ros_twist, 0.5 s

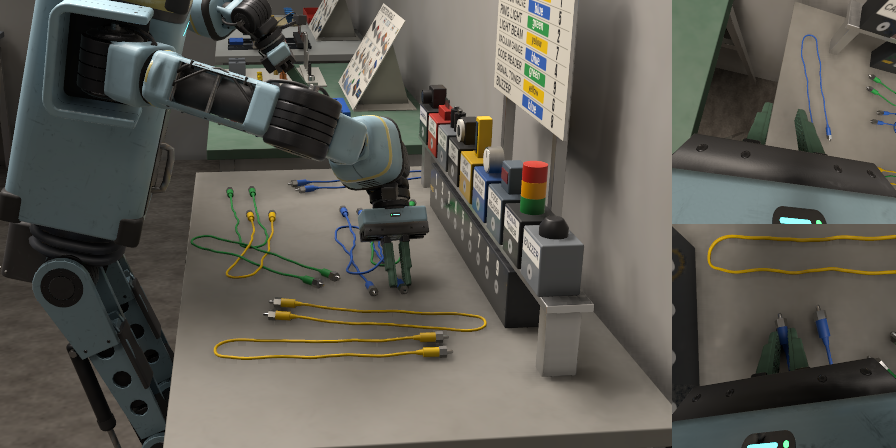R 484 -294 16, 6 -56 -83, -99 -10 0, 13. L 366 416 196, 57 1 -83, 2 -100 0, 33. Base. Camera 247 -1784 649, 8 94 -33, 100 -9 0

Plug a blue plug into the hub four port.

right_twist: {linear: {x: 0.002, y: 0.076, z: 0.139}, angular: {x: 0.00, y: 0.00, z: 0.56}}
right_gripper: {position: 0.000}
left_twist: {linear: {x: 0.000, y: 0.000, z: 0.000}, angular: {x: 0.00, y: 0.00, z: 0.00}}
left_gripper: {position: 0.033}
cmd_vel: {linear: {x: 0.000, y: 0.000}, angular: {z: 0.000}}
